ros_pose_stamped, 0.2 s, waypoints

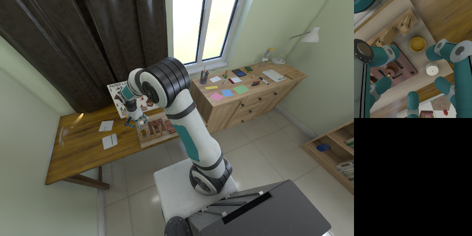R 546 234 938, 0 0 -100, 100 3 0, 64, tips 0 -40 147, 38 -12 146, 23 32 146, -23 32 146, -38 -12 146. Base. Head -22 53. Camera 11 161 1620, 56 -22 -80, -37 -93 0
pose: {position: {x: 0.5461, y: 0.2338, z: 0.9384}, orientation: {x: 0.695, y: 0.719, z: -0.002, w: 0.000}}
gripper: {position: 0.0641}
thumb: {thumb_x: 0.0000, thumb_y: -0.0404, thumb_z: 0.1467}
index: {index_x: 0.0381, index_y: -0.0123, index_z: 0.1463}
middle: {middle_x: 0.0233, middle_y: 0.0325, middle_z: 0.1463}
ring: {ring_x: -0.0233, ring_y: 0.0323, ring_z: 0.1464}
little: {little_x: -0.0381, little_y: -0.0123, little_z: 0.1463}
base: {forward: 0.0000, left: 0.0000, turn_left: 0.000}
head: {pan: -0.381, tilt: 0.928}

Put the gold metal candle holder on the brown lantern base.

pose: {position: {x: 0.5641, y: 0.2344, z: 0.9314}, orientation: {x: 0.810, y: 0.587, z: -0.003, w: 0.000}}
gripper: {position: 0.0642}
thumb: {thumb_x: 0.0000, thumb_y: -0.0405, thumb_z: 0.1467}
index: {index_x: 0.0383, index_y: -0.0122, index_z: 0.1462}
middle: {middle_x: 0.0233, middle_y: 0.0326, middle_z: 0.1462}
ring: {ring_x: -0.0234, ring_y: 0.0325, ring_z: 0.1463}
little: {little_x: -0.0383, little_y: -0.0123, little_z: 0.1462}
base: {forward: -0.0001, left: 0.0002, turn_left: 0.001}
